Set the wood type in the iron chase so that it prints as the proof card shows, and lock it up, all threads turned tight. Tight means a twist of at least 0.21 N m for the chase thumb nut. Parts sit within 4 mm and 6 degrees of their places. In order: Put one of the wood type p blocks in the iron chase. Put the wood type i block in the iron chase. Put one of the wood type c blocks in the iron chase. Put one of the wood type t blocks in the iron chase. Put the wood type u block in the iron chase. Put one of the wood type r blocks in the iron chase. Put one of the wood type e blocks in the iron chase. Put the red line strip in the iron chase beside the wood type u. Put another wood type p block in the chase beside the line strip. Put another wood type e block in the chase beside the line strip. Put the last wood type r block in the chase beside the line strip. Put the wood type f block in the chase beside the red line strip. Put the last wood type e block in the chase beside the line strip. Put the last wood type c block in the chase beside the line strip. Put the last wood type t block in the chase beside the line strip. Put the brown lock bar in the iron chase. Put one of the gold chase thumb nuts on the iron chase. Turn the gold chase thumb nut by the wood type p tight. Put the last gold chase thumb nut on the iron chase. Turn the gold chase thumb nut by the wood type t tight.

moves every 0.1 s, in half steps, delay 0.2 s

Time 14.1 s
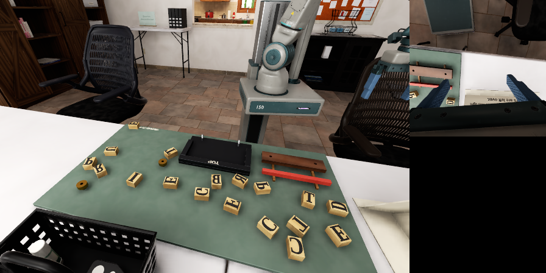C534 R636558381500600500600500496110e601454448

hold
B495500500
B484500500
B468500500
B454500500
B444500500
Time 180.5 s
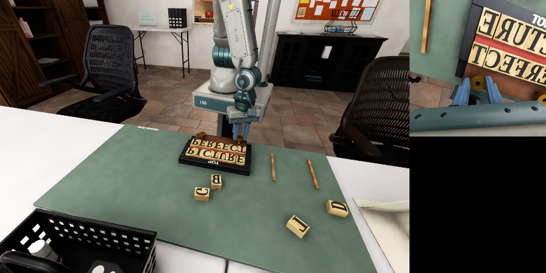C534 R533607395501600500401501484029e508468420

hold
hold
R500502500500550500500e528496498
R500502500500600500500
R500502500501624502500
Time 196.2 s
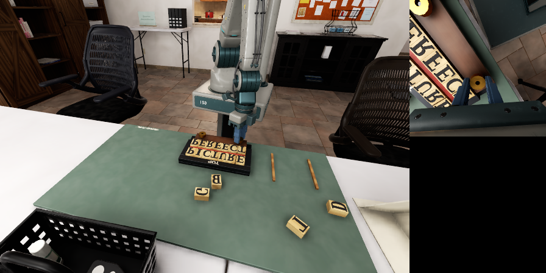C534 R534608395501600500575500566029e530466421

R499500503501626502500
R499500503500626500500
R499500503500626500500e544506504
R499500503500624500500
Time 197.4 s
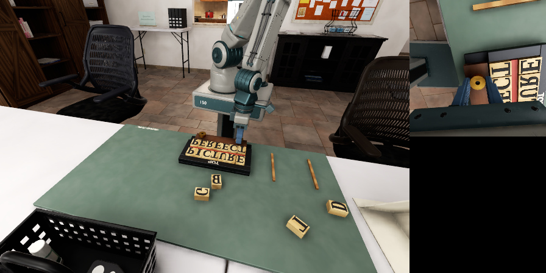C534 R533609395500600500451500413029e557471424

R500500500500618500500
R500500500500576500500
R500500500500530500500
hold
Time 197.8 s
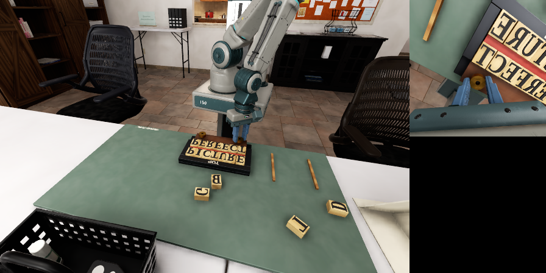C534 R533609395501600501404501471029e565474425

hold
R500500500500500500510
R500500500500500500509
hold
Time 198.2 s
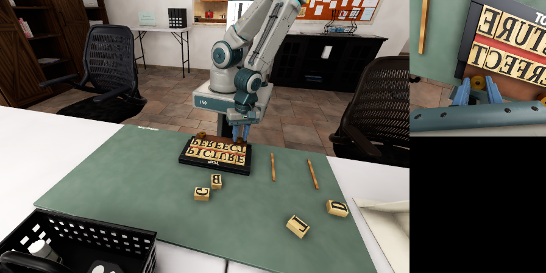C534 R533609395501600501401501485029e566474425

hold
R498500501500492500500
R498500501500452500500
R500500500500406500500
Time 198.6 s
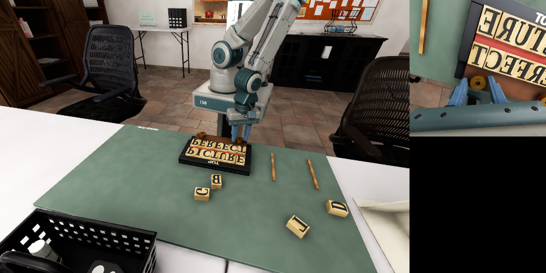C534 R533609395501600501401501484038e566474425

R500498500500382500500
R500498500500378500500e460484498
R500500500500378500500
R500500500500378500500
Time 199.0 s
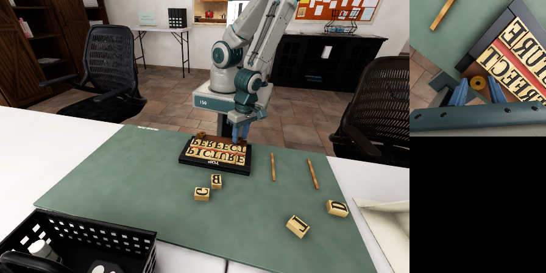C534 R533609395500600501431501428038e558471424

R499500498500378500500
R500500500500376500500
R500500500500376500500
R498498501500378500500
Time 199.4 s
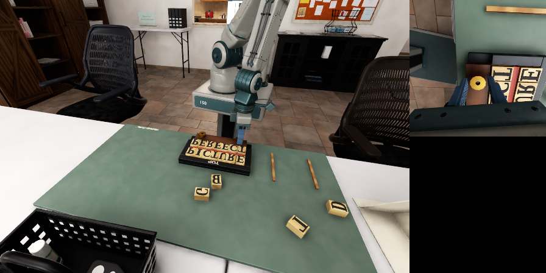C534 R533609395500600500500500400038e551469423

R500498500500378500500
R500500500500378500500
R500500500500378500500
R500500500500378500500
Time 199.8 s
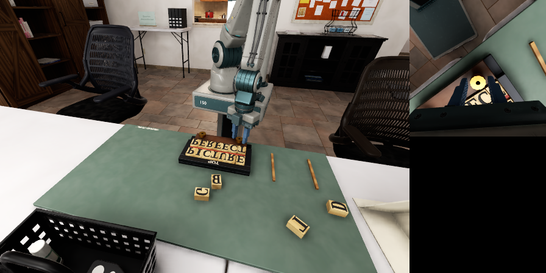C534 R533609395500600500583500445038e540466422

R500500500501378502500
R500500500501378502500
R500500500500380500500
R500500500500380500500
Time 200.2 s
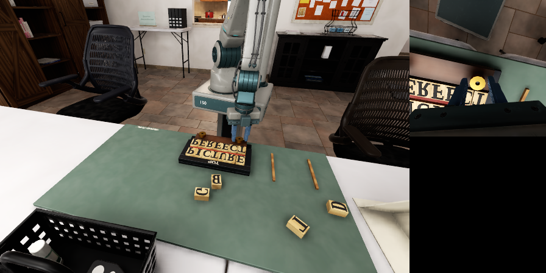C534 R533609395500600500598500518038e535466421

R500500500500378500500
R500500500500378500500e476500497
R498500501500378500500
R498500501501378502500
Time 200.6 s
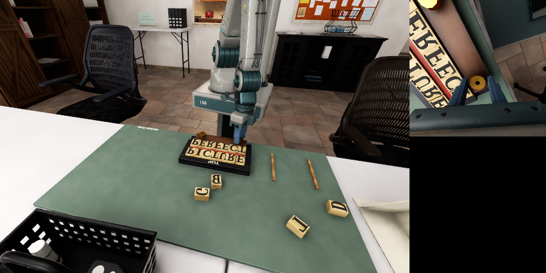C534 R534608395500600499549500587038e528466421

R500500500501378502500
R500500500500378500500
R500500500500378500500
R500500500500380500500
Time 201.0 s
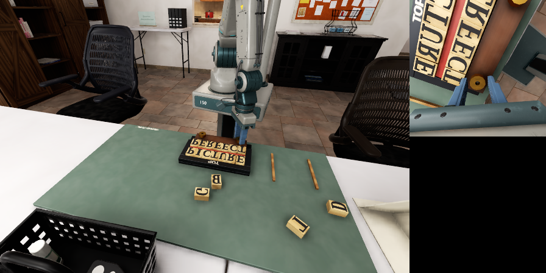C534 R534608395500600500455500589038e521466420

R500500500500380500500
R500500500500378500500
R500500500500378500500
R500500500500384500500e459510497
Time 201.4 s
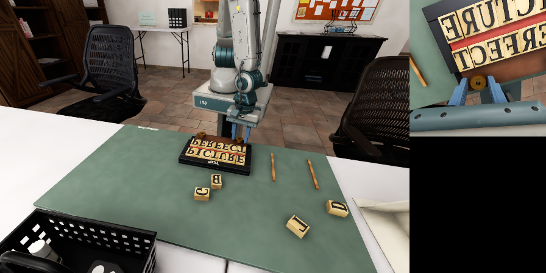C534 R534608395500600500406500534038e515467419

R500500500500410500500
R500500500502440499462
R500500500502470499500
hold
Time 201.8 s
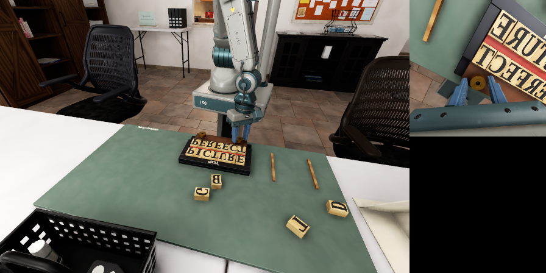C534 R534608395500600499412500453036e506469418

hold
R500500500500510500500
R500500500500550500500
R500500500500596500500
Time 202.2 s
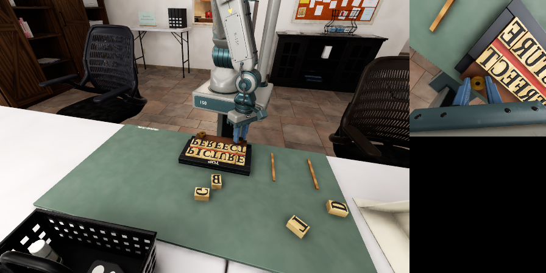C534 R534608395500600500416500446027e505469418

R500500500500622500500
R501500502500626500500e552488505
R501500502500626500500
R501500502500626500500
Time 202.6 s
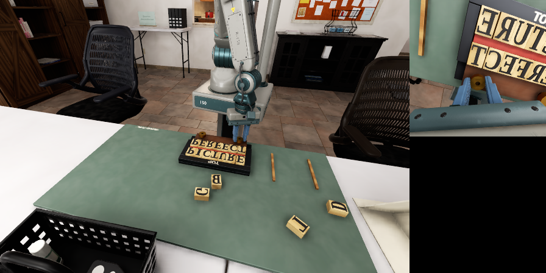C534 R533608395501600500400501498027e511468418

R501500502500626500500
R501500502500626500500
R501500502500626500500
R501500502500626500500
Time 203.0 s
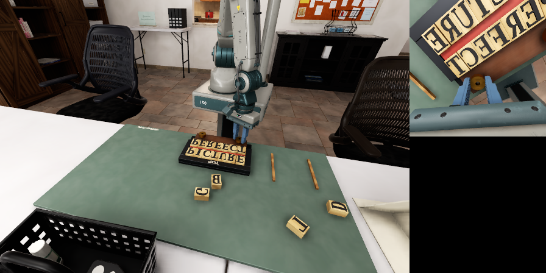C534 R533609395501600500446501584027e521466420

R501500502500626500500
R500500500500626500500
R500500500500626500500
R500500500500626500500
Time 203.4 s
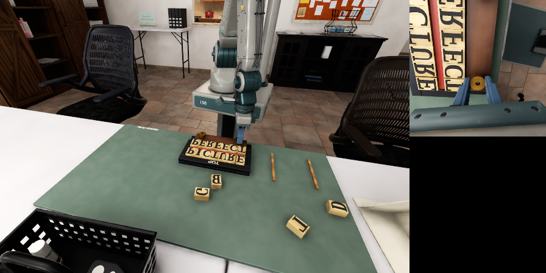C534 R533609395501600500532500595027e528466420

R500500500500626500500
R500500500500624500500
R500500500500624500500
R500500500500626500500e541504503
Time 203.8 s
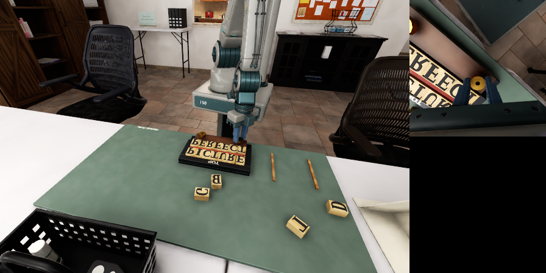C534 R533609395500600500590500544027e532466421

R500500500500626500500
R500500500500626500500
R500500500500626500500
R500500500500626500500
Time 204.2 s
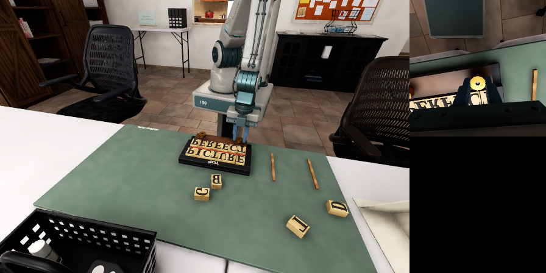C534 R533609395500600500585500448027e542467422

R498500501500626500500
R498500501500618500500
R498500501500576500500
hold
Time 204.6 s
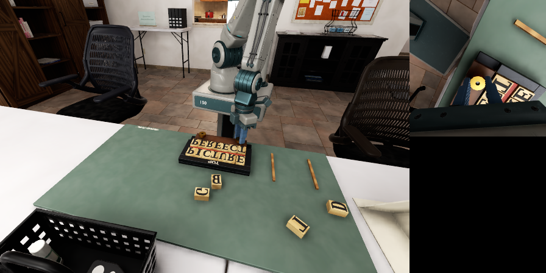C534 R533609395500600500512500401027e550469423

R498500501500504500500
hold
R498500501500506500500
R498500501500542500500
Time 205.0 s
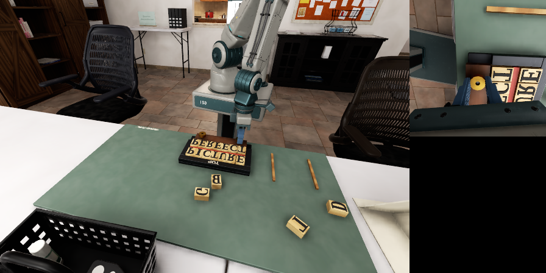C534 R533609395501600500489501401027e552469423

R498500501500584500500e541512506
R498500501500606500500
R498500501501610502500
R499500503501612502500
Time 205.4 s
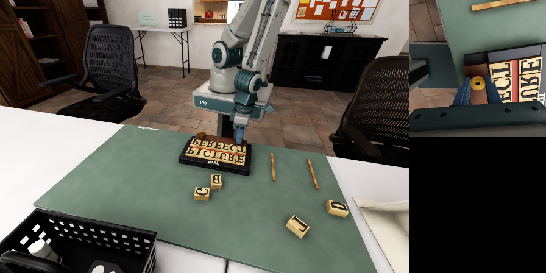C534 R533609395501600500452501413027e558471424

R499500503501608502500
R499500503500590500500
R499500503500570500500
R499500503501556502500
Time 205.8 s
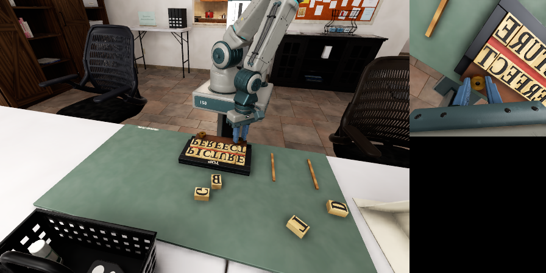C534 R533609395501600500404501471027e565474425

R499500503501548502500
R499500503500544500500
R501500502500538500500e518510502
R500500500500524500500
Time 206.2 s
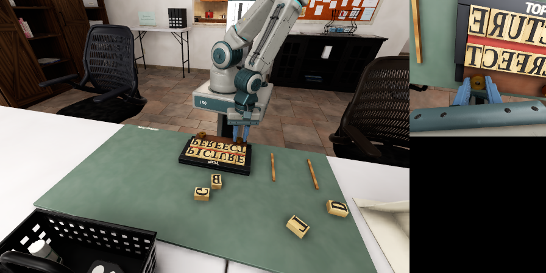C534 R533609395500600501400500504028e568476426

hold
R500500500500504500500
hold
hold
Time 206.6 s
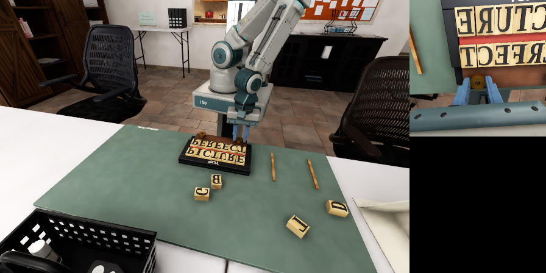C534 R533609395500600500402500521029e570477426

R500500500500502500510
hold
R500496500
R498486501
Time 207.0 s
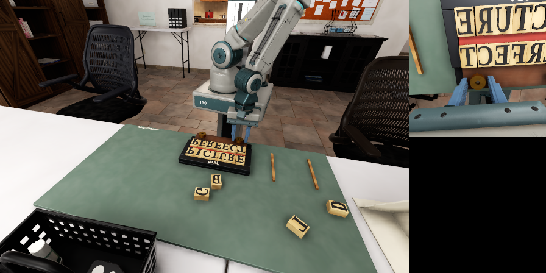C534 R533609395500600500402500522039e570477426

R499468498500498500500
R497432495500484500500
R494404492500466500540
R487406485500440500540
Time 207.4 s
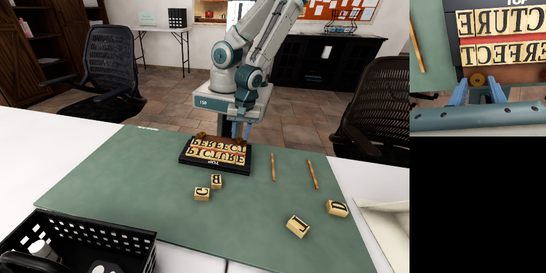C534 R533605395500600501402500520039e570475428

R483424478500418500540
R478438471501404502533
R479442473501402502500
R479444473500402500500
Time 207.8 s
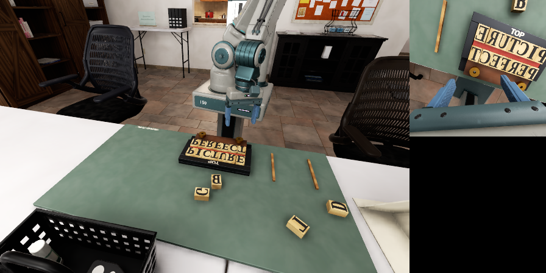C534 R531587391500600500403500474101e562464441

R479446473500402500500
R479448473500402500500
R482452474501406502500e460486513
R486468480501426502500e475494505
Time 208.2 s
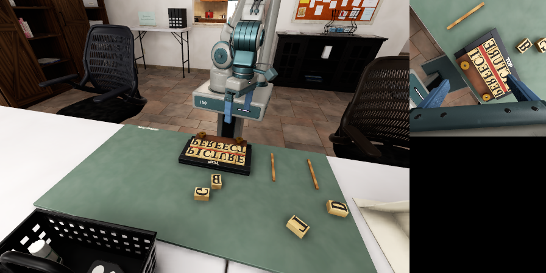C534 R526574385500600500451500413110e547456447

R491484487502450499500e486498497
R495494493502476499500
R496498498500492500500
R500500500
